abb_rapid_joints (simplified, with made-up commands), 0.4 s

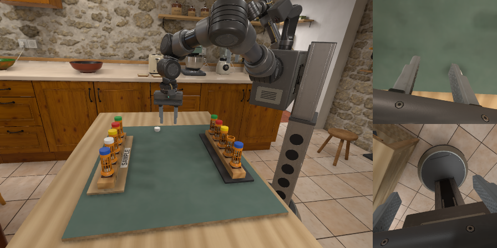R joints 149 3 -96 112 -57 52 -147, 317 15 1144, 0 0 -100, 0 -100 0, 110. L joints 0 114 -12 114 -69 17 60, 327 587 926, -1 0 -100, 82 57 -1, 45. Torso joints 647. Base. Camera -153 1160 1222, 52 -76 -38, -82 -58 5
T_ROB_R: MoveAbsJ [148.8,2.5,-96.3,112.2,-56.8,51.6,-147.4], v10, fine, tool0;
T_ROB_R: g_MoveTo 110.0;
T_ROB_L: MoveAbsJ [0.1,113.9,-12.2,114.4,-69.4,17.1,59.9], v10, fine, tool0;
T_ROB_L: g_MoveTo 45.0;
Set_torso [646.6];
Set_base [0.0,0.0,0.0];

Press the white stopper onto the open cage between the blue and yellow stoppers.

T_ROB_R: MoveAbsJ [148.9,2.6,-96.2,112.2,-56.8,51.7,-147.3], v10, fine, tool0;
T_ROB_L: MoveAbsJ [-22.0,115.6,2.9,105.5,-63.5,17.2,60.3], v300, fine, tool0;
T_ROB_L: g_MoveTo 45.4;
Set_base [-0.1,-0.1,0.0];
